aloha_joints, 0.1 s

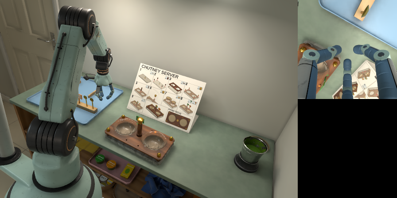R joints -22 30 101 -2 45 23, 458 195 147, -2 1 -100, 100 1 -2, 28, tips 0 -22 146, 19 11 147, -19 11 147. Torso joints 308. Base. Camera -315 -467 831, 74 36 -56, 48 -87 7
[-0.392, 0.529, 1.756, -0.031, 0.788, 0.402, 0.20, 0.000, -0.022, 0.146, 0.019, 0.011, 0.147, -0.019, 0.011, 0.147, 0.308, 0.000, 0.000, 0.000]

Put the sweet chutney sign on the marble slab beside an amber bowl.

[-0.487, 0.568, 1.690, -0.040, 0.808, 0.493, 0.19, 0.000, -0.022, 0.146, 0.019, 0.011, 0.147, -0.019, 0.011, 0.147, 0.308, 0.000, 0.000, 0.000]
